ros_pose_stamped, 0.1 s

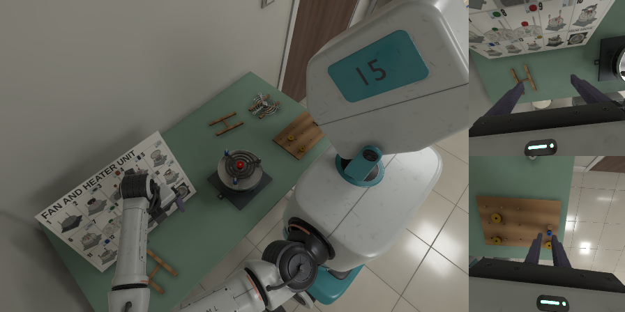R 328 -414 881, 0 1 -100, -9 -100 -1, 25. L 391 363 999, 0 0 -100, 0 -100 0, 124. Camera 59 388 1809, 37 -37 -85, -71 -71 0
right_pose: {position: {x: 0.3279, y: -0.4144, z: 0.8808}, orientation: {x: -0.999, y: 0.043, z: 0.002, w: 0.003}}
right_gripper: {position: 0.0245}
left_pose: {position: {x: 0.3908, y: 0.3632, z: 0.9990}, orientation: {x: 1.000, y: 0.002, z: 0.000, w: 0.001}}
left_gripper: {position: 0.1243}

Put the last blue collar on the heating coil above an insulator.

right_pose: {position: {x: 0.3279, y: -0.4207, z: 0.8758}, orientation: {x: -0.999, y: 0.043, z: 0.000, w: -0.001}}
left_pose: {position: {x: 0.3909, y: 0.3634, z: 0.9989}, orientation: {x: 1.000, y: 0.003, z: 0.001, w: 0.001}}
